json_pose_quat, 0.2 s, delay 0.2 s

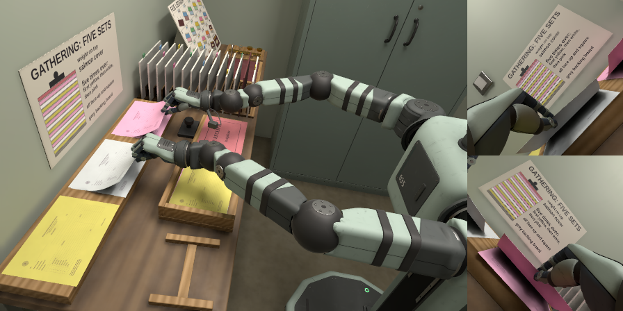R 782 -223 78, 70 4 -71, 71 4 70, 0, tips 13 35 105, 14 45 106, 5 37 59, -8 34 52. L 783 5 80, 71 -1 -70, -70 0 -71, 0, tips 12 -32 106, 14 -43 105, 5 -37 58, -8 -34 51. Base. Camera 513 591 610, 4 -78 -63, -98 -14 11
{"right": {"position": [0.782, -0.223, 0.078], "rotation": [0.260, 0.635, 0.672, 0.278], "gripper": 0.000, "thumb": [0.013, 0.035, 0.105], "index": [0.014, 0.045, 0.106], "middle": [0.005, 0.037, 0.059], "ring": [-0.008, 0.034, 0.052]}, "left": {"position": [0.783, 0.005, 0.080], "rotation": [0.270, -0.652, 0.653, -0.274], "gripper": 0.000, "thumb": [0.012, -0.032, 0.106], "index": [0.014, -0.043, 0.105], "middle": [0.005, -0.037, 0.058], "ring": [-0.008, -0.034, 0.051]}, "base": [0.000, 0.000, 0.000]}

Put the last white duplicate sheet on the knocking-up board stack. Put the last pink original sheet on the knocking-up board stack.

{"right": {"thumb": [0.013, 0.044, 0.103], "index": [0.015, 0.036, 0.103], "middle": [0.005, 0.037, 0.057], "ring": [-0.008, 0.035, 0.051]}, "left": {"position": [0.780, 0.006, 0.092], "rotation": [0.276, -0.656, 0.641, -0.288], "thumb": [0.013, -0.040, 0.103], "index": [0.015, -0.036, 0.103], "ring": [-0.008, -0.035, 0.051]}}
